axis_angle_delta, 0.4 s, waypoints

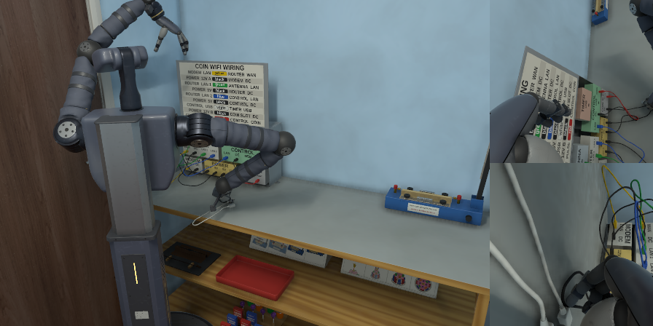R 377 -301 775, 53 -47 -71, 67 74 0, 12, tips 15 27 124, 15 66 125, 6 43 75, -10 40 66, -22 39 60. L 423 -93 1450, 15 16 -97, -13 98 15, 96, tips 15 12 123, 21 -106 124, 4 -106 125, -13 -107 122, -28 -104 102. Base. Camera -1350 -373 1599, 94 -1 -35, -2 -100 -3

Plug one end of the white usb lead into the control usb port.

right position: 1.0 -0.6 0.2; rotation: 0.00 0.02 -1.00 1.6; gripper: 1.1; thumb: 0.0 0.1 0.0; index: -0.1 0.0 0.0; middle: 0.0 0.0 0.0; ring: 0.0 0.0 0.0; little: 0.1 0.0 0.0
left position: 0.0 -0.1 0.0; rotation: -0.16 0.72 -0.68 0.3; thumb: 0.0 0.0 0.0; index: 0.0 0.0 0.0; middle: 0.0 0.0 0.0
base: 0.0 0.0 0.0
